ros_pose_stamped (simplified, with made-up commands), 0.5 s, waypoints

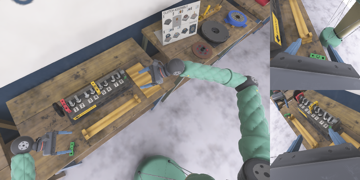R 731 -190 257, 42 67 -62, 85 -52 1, 90. L 698 337 112, -39 -71 -58, -88 48 0, 90. Base. Camera 481 118 983, 28 -30 -91, -59 -80 8
right_pose: {position: {x: 0.7314, y: -0.1905, z: 0.2572}, orientation: {x: -0.784, y: -0.440, z: -0.383, w: 0.210}}
right_gripper: {position: 0.0899}
left_pose: {position: {x: 0.6983, y: 0.3365, z: 0.1116}, orientation: {x: 0.454, y: -0.764, z: 0.233, w: 0.394}}
left_gripper: {position: 0.0899}
base: {forward: 0.0000, left: 0.0000, turn_left: 0.000}

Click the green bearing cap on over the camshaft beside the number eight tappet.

right_pose: {position: {x: 0.7313, y: -0.1900, z: 0.2573}, orientation: {x: -0.784, y: -0.440, z: -0.383, w: 0.211}}
left_pose: {position: {x: 0.6755, y: 0.3710, z: 0.0555}, orientation: {x: 0.431, y: -0.777, z: 0.222, w: 0.400}}
